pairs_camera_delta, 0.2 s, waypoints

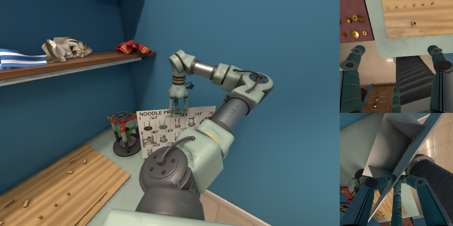R 40 -8 614, 0 85 53, 15 52 -84, 1, tips 0 -9 146, 6 5 144, -5 5 144. L -424 273 149, 0 85 53, 10 -53 84, 142, tips 0 82 147, 71 -41 147, -71 -41 147. Base. Head -84 32. Camera 635, 0 -85 -53

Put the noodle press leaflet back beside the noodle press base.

R: position x=-2 y=+2 z=-5 rotation rx=+0.0 ry=-10.1 rz=-6.4 grip=-1 thumb thumb_x=+0 thumb_y=+11 thumb_z=-6 index index_x=-10 index_y=-8 index_z=-7 middle middle_x=+10 middle_y=-9 middle_z=-7 | L: position x=+0 y=+0 z=+0 | base forward=+0 left=+0 turn_left=+0.0
